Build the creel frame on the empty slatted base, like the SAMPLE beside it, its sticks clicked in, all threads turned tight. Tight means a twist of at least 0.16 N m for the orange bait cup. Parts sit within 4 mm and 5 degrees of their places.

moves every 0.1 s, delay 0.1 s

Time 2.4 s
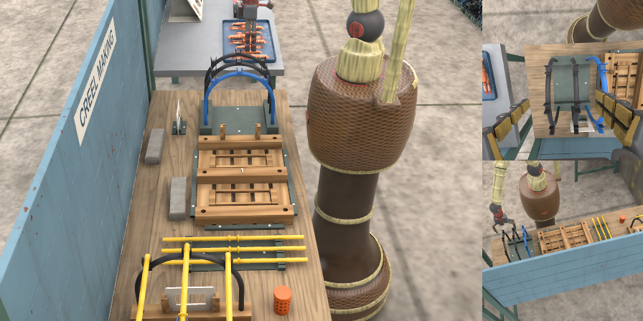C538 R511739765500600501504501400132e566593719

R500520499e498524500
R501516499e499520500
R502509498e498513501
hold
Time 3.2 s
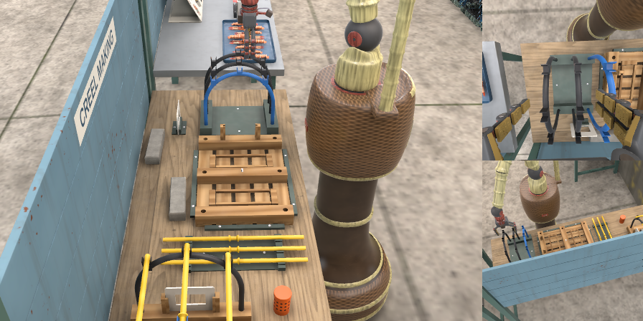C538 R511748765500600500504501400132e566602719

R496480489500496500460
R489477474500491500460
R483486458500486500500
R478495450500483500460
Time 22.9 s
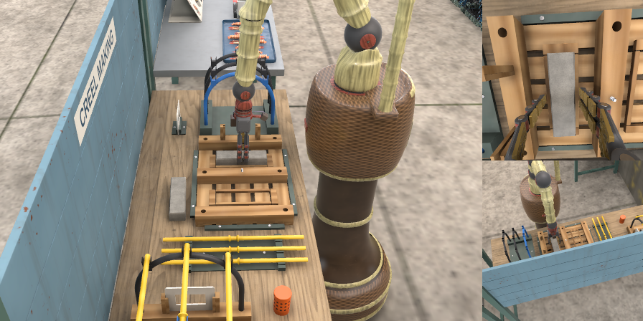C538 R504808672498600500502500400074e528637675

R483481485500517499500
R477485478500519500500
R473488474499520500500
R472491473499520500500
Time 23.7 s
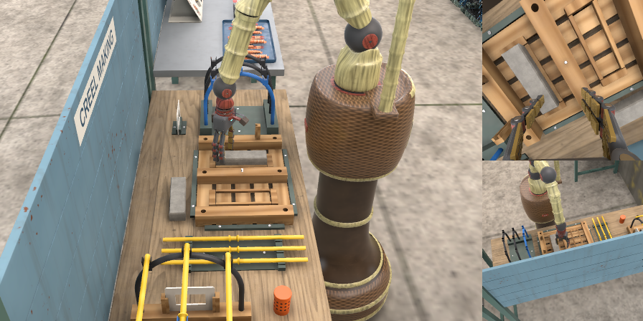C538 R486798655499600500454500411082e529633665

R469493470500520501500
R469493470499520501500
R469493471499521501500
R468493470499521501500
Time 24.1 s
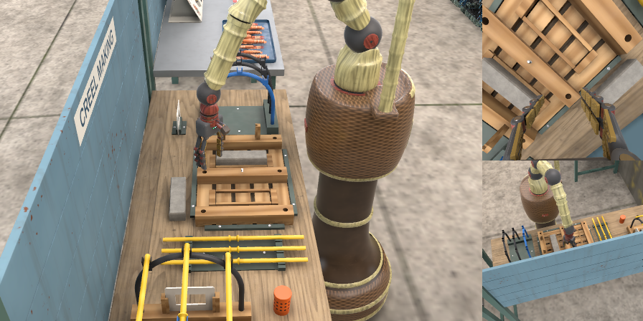C538 R473796642499600501431500428082e526637658

R470494470499520500500
R470495470499520500500
R470495472499520501500
R471497473499520501500
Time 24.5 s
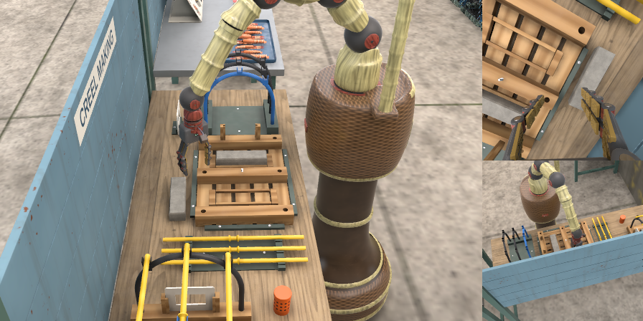C538 R460794629500600500413500451082e522642652

R473498474499520501500
R477503477500519500500
R481506481500518501500
R489511488499515501500
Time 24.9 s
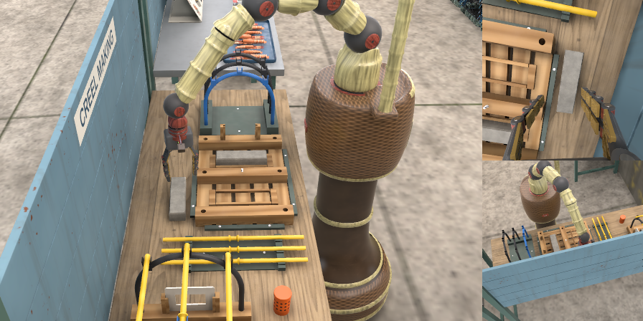C538 R449794619500600500403500477082e518650647

R495511495499510501500
R500507501499505501500
hold
hold
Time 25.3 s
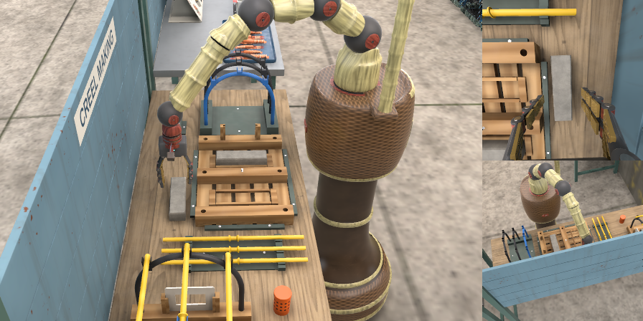C538 R445799615499600500400499493082e516656645

R501498501500500500500
hold
hold
R502509501
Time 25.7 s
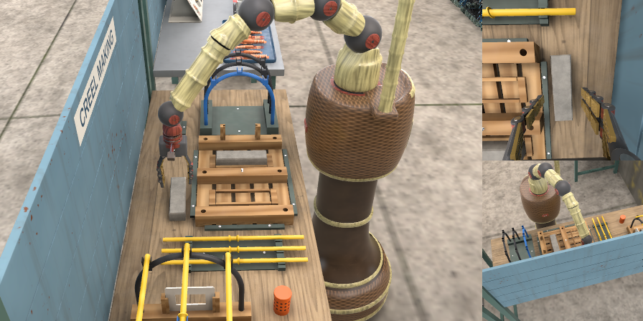C538 R445799615499600500400499493082e516656645

R502520502
R503533502
R501535502500500500486
R502532502
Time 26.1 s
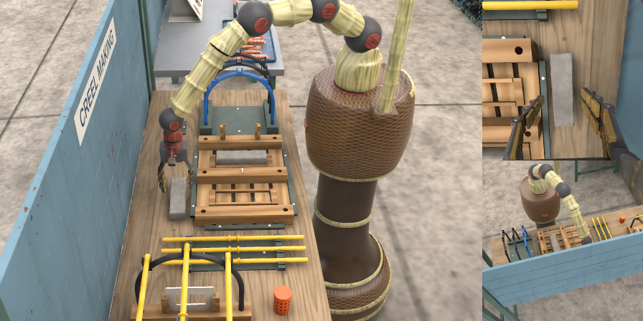C538 R445807615499600500400499493082e514662644

R501521501
R501509501
hold
hold
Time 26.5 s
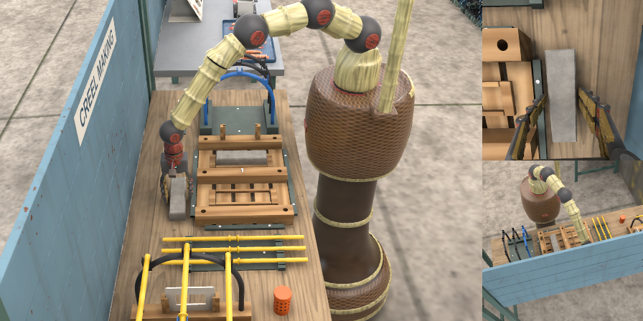C538 R446817615500600500400500493068e512670643

R501498501499500501460
R501498501499500500460
R501498501500500500460
R501498500500500500460
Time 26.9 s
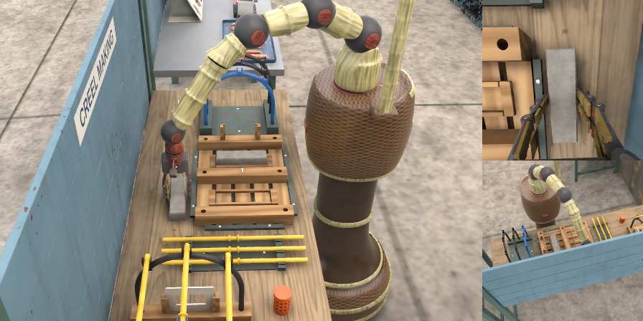C538 R446817616499600500400499493058e513670644

R502498500500500500490
R502498501500500500490
R502498501500500500490
hold
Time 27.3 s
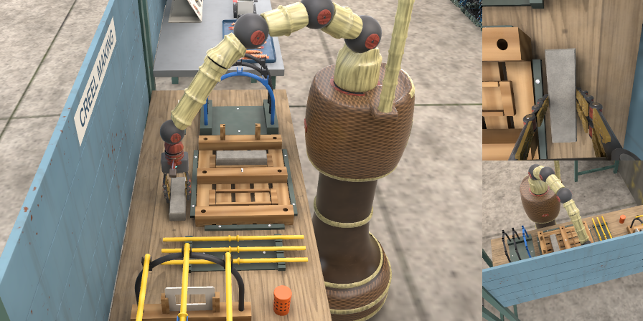C538 R446817616499600500400499493055e513670643

hold
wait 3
R501490500500499500500
R501481500500497500500
R499469500500492501500
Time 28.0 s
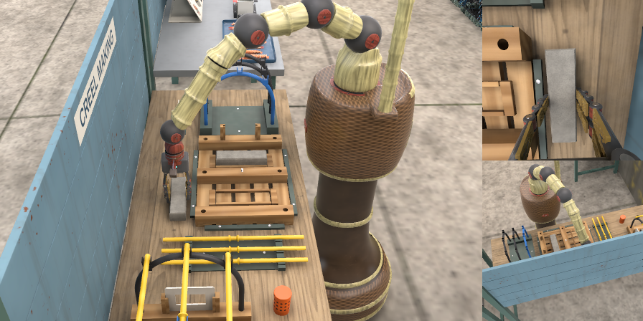C538 R446817616500600500400500493055e513670643

R499461501500487501500
R503457501500483500500
R506459501500481500500
R510465501499481500500
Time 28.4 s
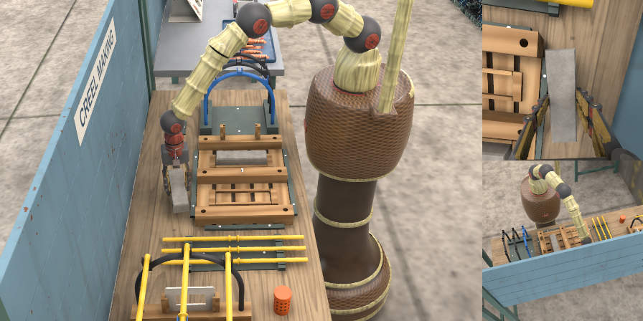C538 R447805616499600500403499476055e515659644

R516473501500481500500
R521480502500481499500
R524484502500481500500
R527488502500481500500
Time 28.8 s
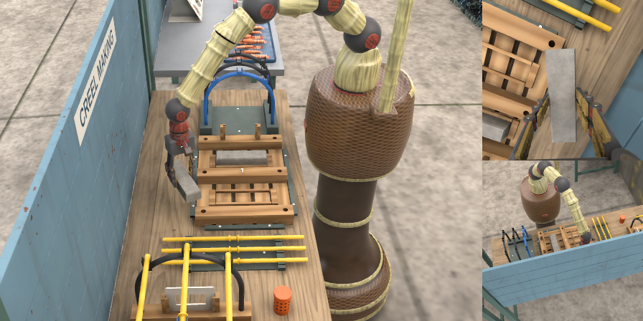C538 R452795616499600500413499451055e520649645

R531491502500481500500
R534495502500481499500
R537498502500482499500
R539501503500482499500
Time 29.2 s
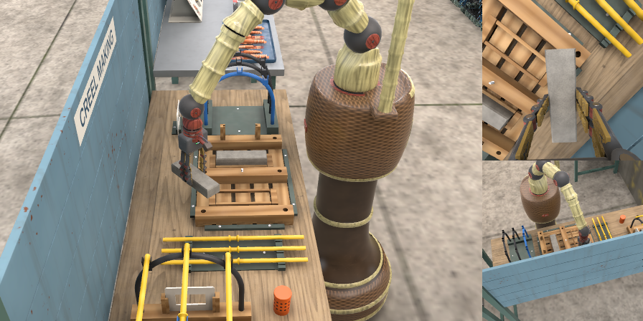C538 R464793616499600499430499429055e525642645

R540502503500481500500
R540503503500481500500
R540503503500481499500
R540504503500482499500
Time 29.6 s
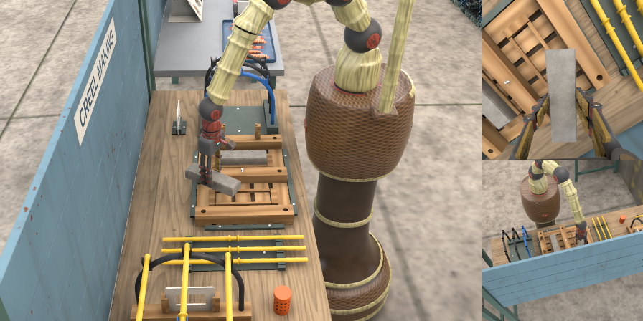C538 R479796617498600499451499413055e531638643

R539505502500481499500
R537507503500481500500
R534508502500481500500
R531510503500482500500
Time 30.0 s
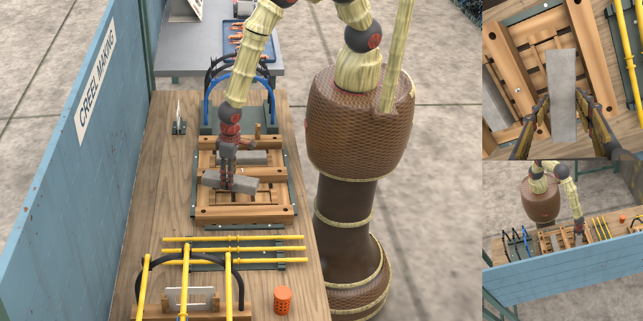C538 R495800617499600499476499403055e535636641

R525512502500483499500
R516513502500487499500
R507511501500491500500
R501504501
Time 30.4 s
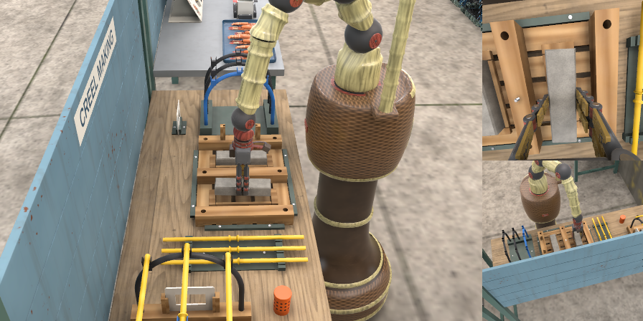C538 R505806618499600499500499400055e537639638

R501498501500498500500
hold
R502495501500500500500
hold
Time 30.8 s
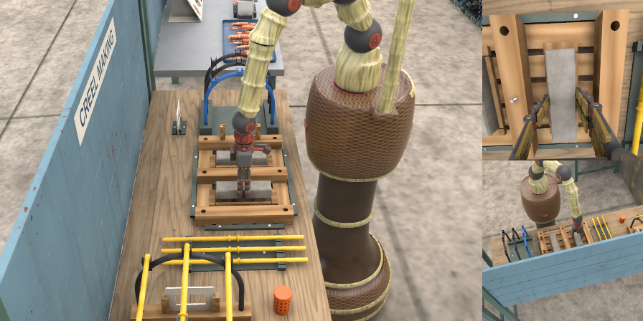C538 R505809618499600500504500400055e536641638

hold
R500502501
R500507501
R501509502
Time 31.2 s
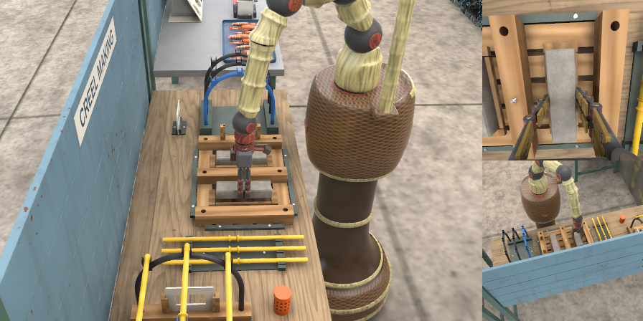C538 R505809618499600500504500400055e536641637

R500506501
R501504501
R501503501
hold
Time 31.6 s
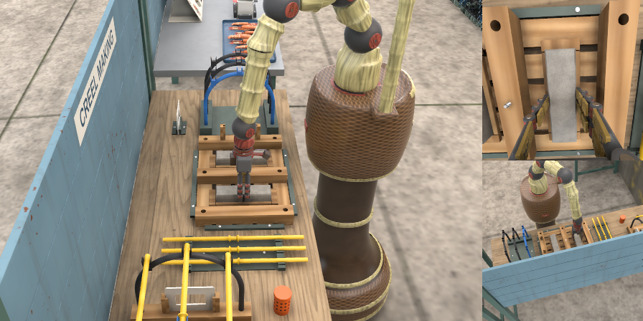C538 R505814618500600500504500400055e534646636

hold
R501498501
R501499501500501501519
hold
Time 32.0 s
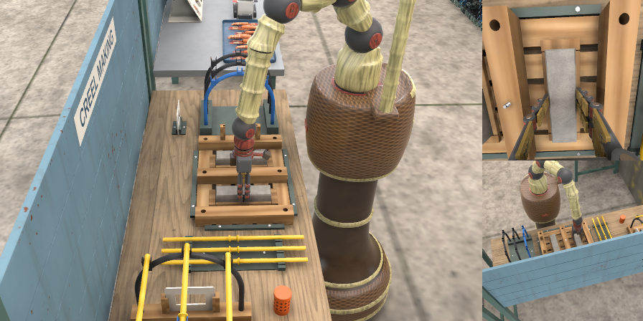C538 R505814618499600500504500400055e534646636

hold
hold
hold
hold
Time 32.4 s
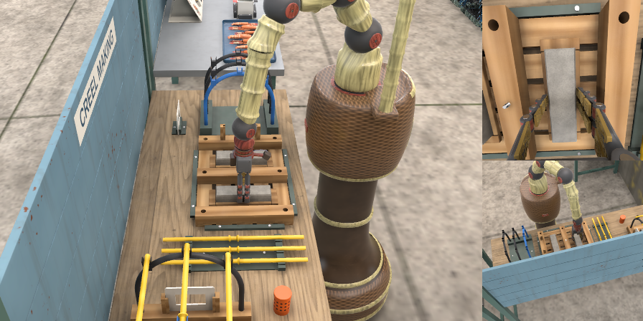C538 R505815618499600500503500400066e534646636

hold
hold
R501487501
R501476500499499500504
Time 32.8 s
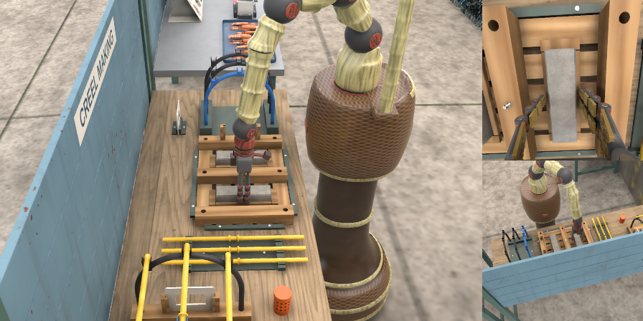C538 R505814618499600500503500400074e534646636

R501468493
R505470486500499500500
R508474469501498500500
R511480456501497499500
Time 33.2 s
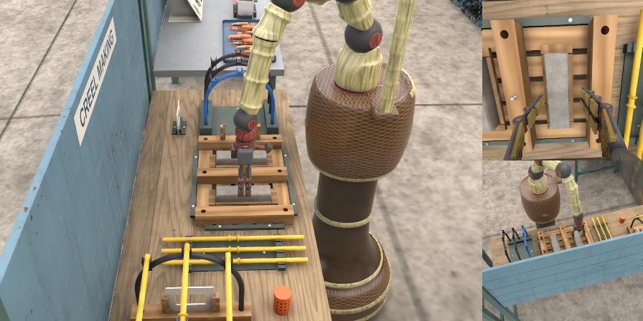C538 R506803614498600499504499400078e538638637

R513486447500496499500
R513489445500496500500
R514492445499496500500
R514493445499496500500
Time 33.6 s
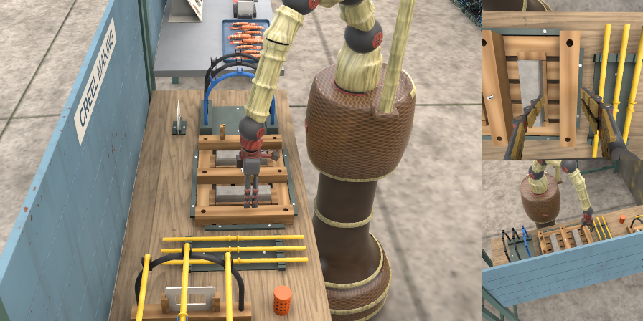C538 R511798592498600500510501400078e546635627

R514494446499496499500
R514494445499496499500
R514495445499496500500
R514495444499496500500
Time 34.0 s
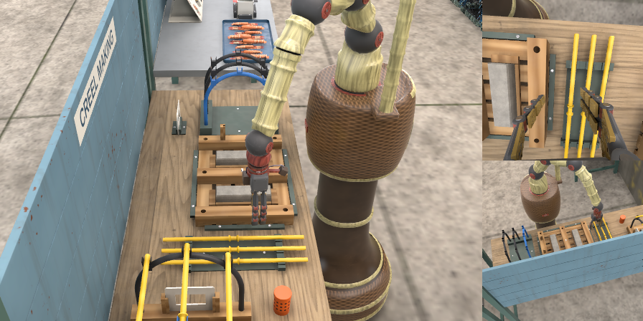C538 R516796570499600500515500401078e552638616

R514494445499496500500
R513493445499496500500
R514494445499496500500
R514494445499496500500
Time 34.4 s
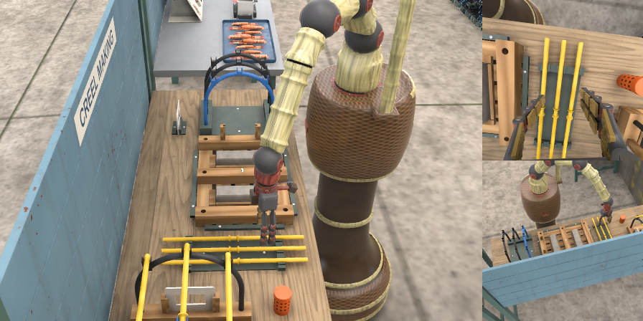C538 R522795547499600500521500402078e558643605

R514495445499496500500
R514494445499496500500
R514495445499496499500
R514496445499496500500
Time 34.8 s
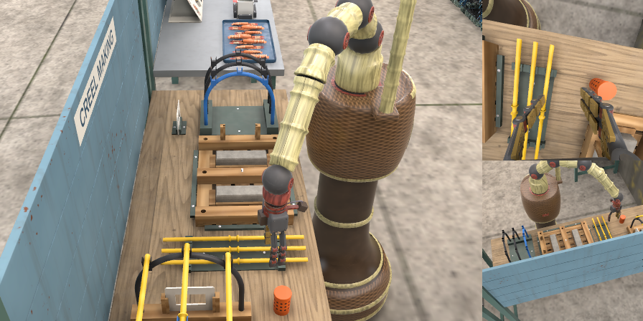C538 R527793524499600500526501403078e563652595

R514498447499496500500
R513500450499496500500
R510502462498497500500
R507505476498497500500
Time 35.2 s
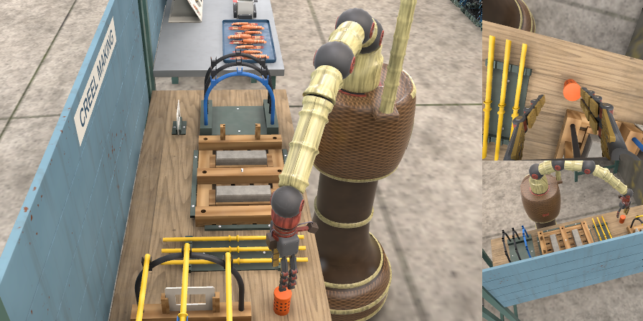C538 R533793502499600501531501405078e567665586

R504502490
R502499498
hold
R501499502
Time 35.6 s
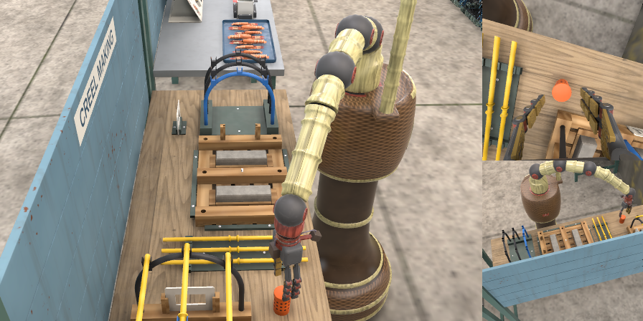C538 R534795498499600499533499406078e568671583

hold
R500504501
R500514503
R501526504
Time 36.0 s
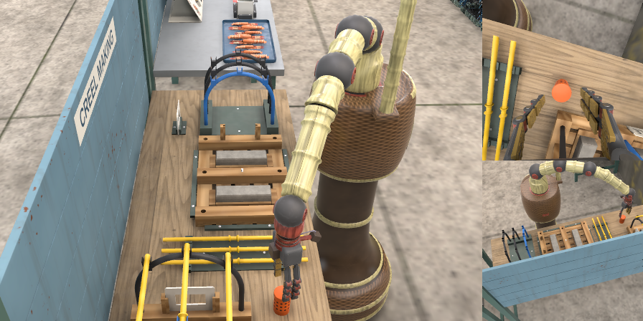C538 R534796498500600499533499406078e568672583

R501535503500501500500
R501534502500501500484
R501527503
R501515502
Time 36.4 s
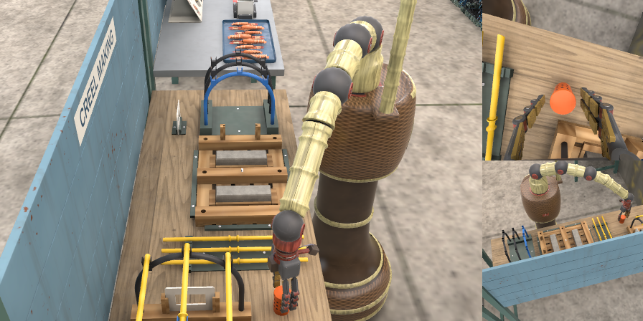C538 R534810498500600500532500405078e568683582

hold
hold
hold
R501498502500500500475
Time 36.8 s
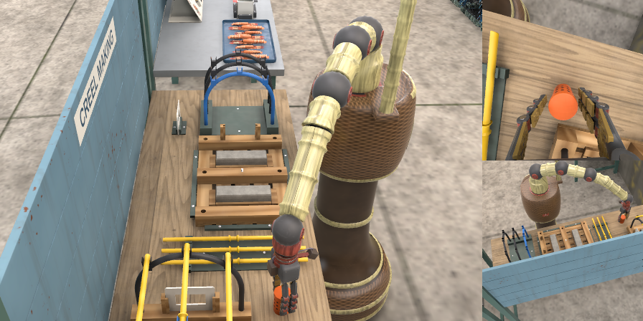C538 R534813498500600499532499405066e567686582

hold
hold
hold
hold
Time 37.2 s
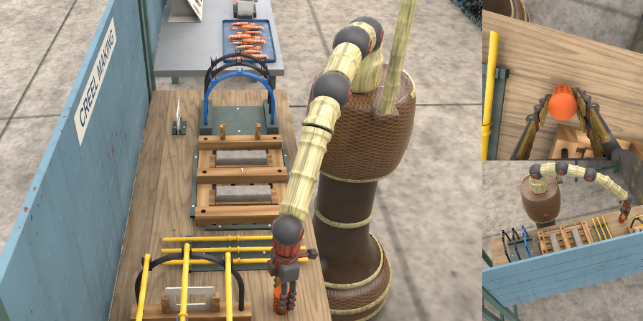C538 R533813498500600499532499405049e567686582

hold
R501498501500500500496
hold
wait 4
R501488503
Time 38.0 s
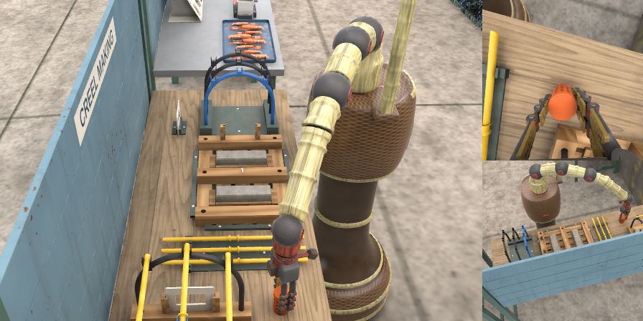C538 R533813498500600499532499405049e567687582

R500479507
R496471519500499501500
R493473535500498500500
R490477547500498500500
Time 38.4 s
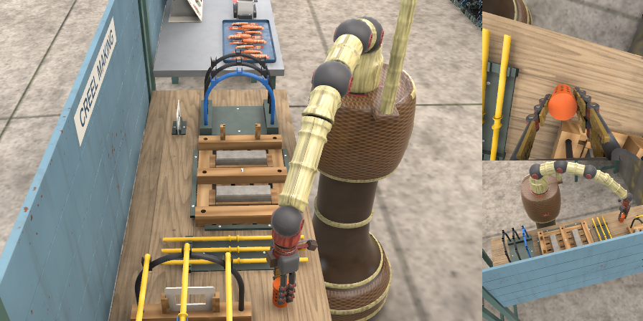C538 R532806503499600499533500406049e567678583

R488482552
R487487555501498500500
R487489554501498500500
R487491555501498500500
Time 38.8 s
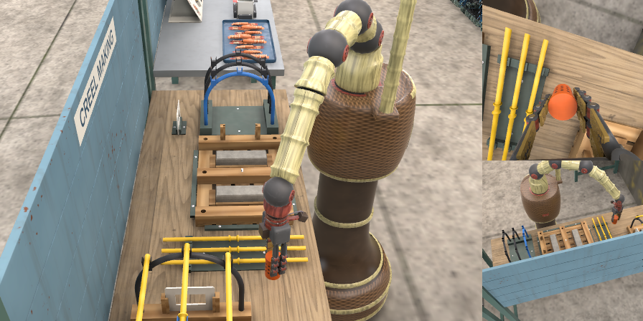C538 R527800523499600498536498407049e563659592

R487491555501498500500
R488492555501498500500
R488491555501498500500
R487492555501498500500
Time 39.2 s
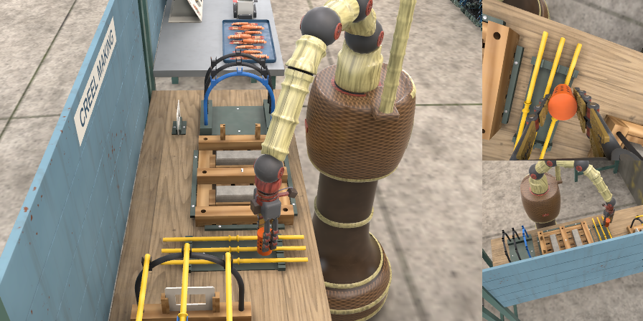C538 R521797545499600498538499408049e559648602

R486491555501498500500
R487492555501498500500
R487492555501498500500
R488492555501498500500
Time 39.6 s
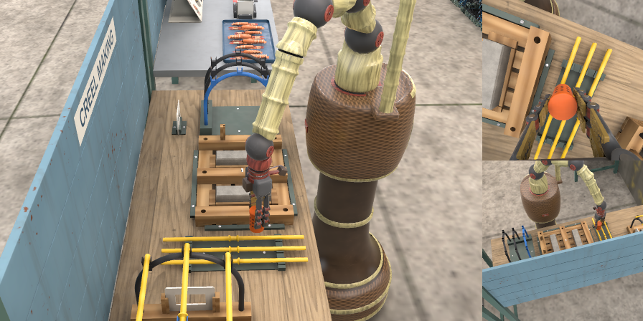C538 R515795567500600499541499409049e554639613

R488492555501498500500
R487492554501498501500
R487492554501497500500
R487492554
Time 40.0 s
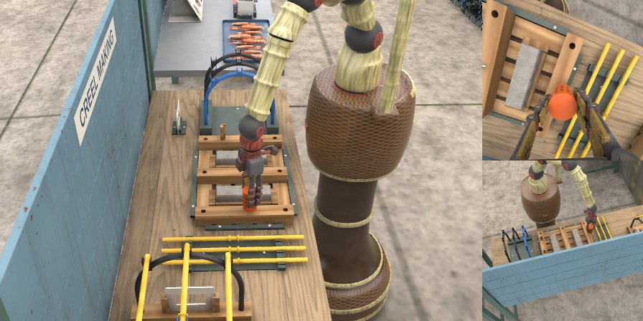C538 R510792589499600499544499410049e549633625

R486492555501498500500
R487493555501498501500
R487493555501498501500
R487494555501498501500
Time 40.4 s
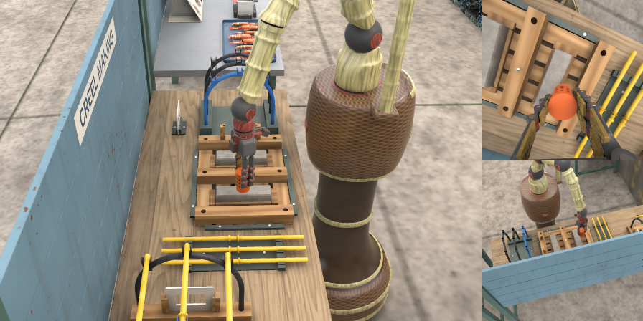C538 R504790611499600499547499412049e545628638

R487496555501498500500
R487501553501498500500
R488505548501498500500
R491510535501498501500
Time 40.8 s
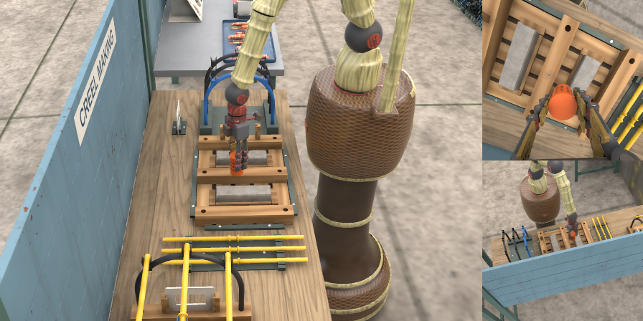C538 R498790633500600499549500413049e540626651

R494512521501498501500
R498508509
hold
hold
